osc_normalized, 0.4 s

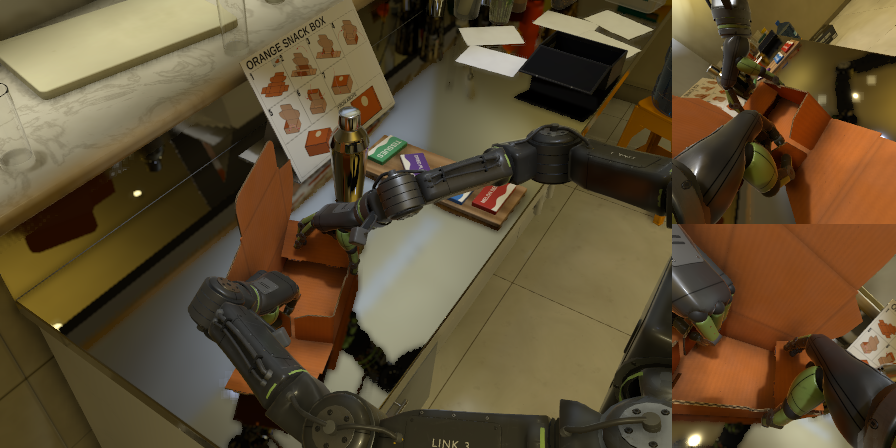R 615 -46 75, 12 7 -99, 99 7 13, 96, tips 14 -11 122, 24 106 124, 6 104 125, -10 40 66, -22 39 60. L 608 99 41, 11 -18 -98, 3 98 -18, 0, tips 18 -33 108, 19 -49 108, 6 -46 59, -10 -43 56, -22 -42 51. Base. Camera 115 620 911, 43 -60 -67, -82 -58 -1

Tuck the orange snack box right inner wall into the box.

[0.011, -0.013, -0.039, -0.086, 0.199, -0.027, -1.00, 0.000, 0.000, 0.000, 0.000, 0.000, 0.000, 0.000, 0.000, 0.000, 0.000, 0.000, 0.000, 0.000, 0.000, 0.000, 0.006, 0.004, 0.004, 0.000, 0.000, 0.000, 1.00, 0.000, 0.000, 0.000, 0.000, 0.000, 0.000, 0.000, 0.000, 0.000, 0.000, 0.000, 0.000, 0.000, 0.000, 0.000, 0.000, 0.000, 0.000]
